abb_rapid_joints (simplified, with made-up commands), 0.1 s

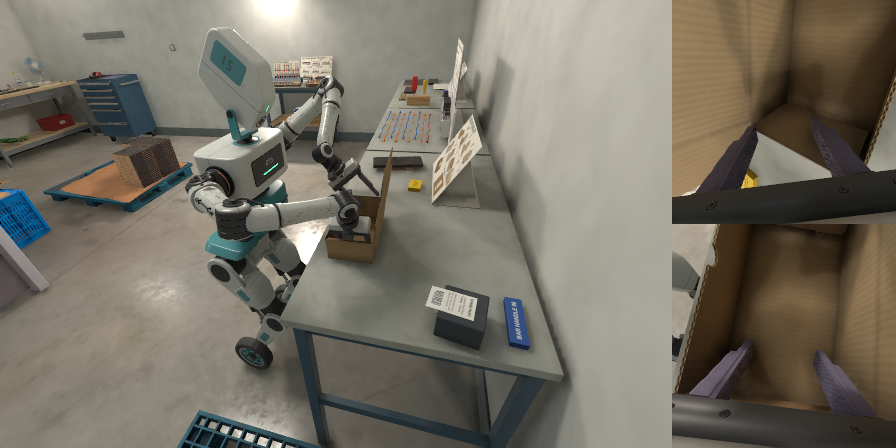R joints 101 36 -107 89 -60 64 -53, 496 -82 19, -5 42 -90, 99 12 0, 84. L joints 133 18 -126 122 -101 70 33, 483 128 87, 59 22 -78, -72 -30 -63, 74. Torso joints 279. Base. Camera 783 -887 699, -33 76 -57, 93 36 -6
T_ROB_R: MoveAbsJ [101.4,36.0,-106.9,88.8,-60.3,63.7,-52.6], v10, fine, tool0;
T_ROB_R: g_MoveTo 83.7;
T_ROB_L: MoveAbsJ [132.8,17.6,-125.9,122.0,-100.8,70.5,32.8], v10, fine, tool0;
T_ROB_L: g_MoveTo 74.3;
Set_torso [278.9];
Set_base [0.0,0.0,0.0];

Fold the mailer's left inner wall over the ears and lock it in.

T_ROB_R: MoveAbsJ [101.3,35.9,-106.5,88.6,-60.4,64.0,-52.6], v60, fine, tool0;
T_ROB_L: MoveAbsJ [132.8,21.4,-125.5,123.8,-102.8,68.5,34.0], v200, fine, tool0;
T_ROB_L: g_MoveTo 74.2;
Set_torso [277.7];
Set_base [0.0,0.1,0.0];
